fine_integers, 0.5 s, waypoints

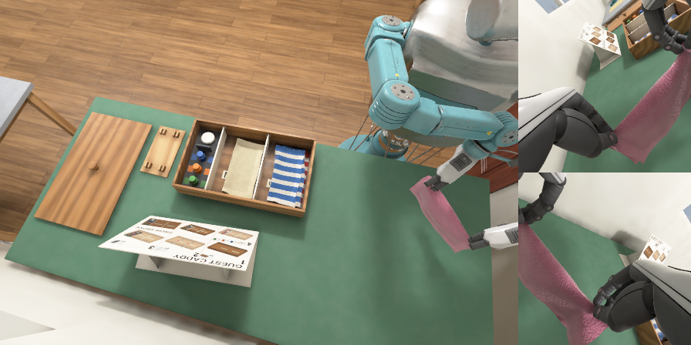R 384 72 228, 2 -1 -100, 86 -50 3, 0, tips 15 43 122, 23 57 125, 4 55 124. L 504 214 227, 1 -2 -100, -64 77 -3, 0, tips 18 -43 123, 16 -57 125, 4 -53 123. Base. Camera 863 -248 1063, -32 -20 -93, -44 90 -4
38397,7218,22807,27063,15518,230,0,1532,4329,12217,2343,5708,12451,394,5504,12408,50370,21386,22684,-10601,29506,-407,0,1796,-4317,12278,1637,-5727,12499,364,-5273,12344,0,0,0

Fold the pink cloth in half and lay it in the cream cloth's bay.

38381,7097,22831,27076,15532,240,0,1905,6567,11124,2010,4119,11739,463,4770,12052,50306,21238,22715,-10600,29491,-376,0,1848,-6695,11090,1949,-3812,11679,443,-4670,12027,4225,-12443,-2750
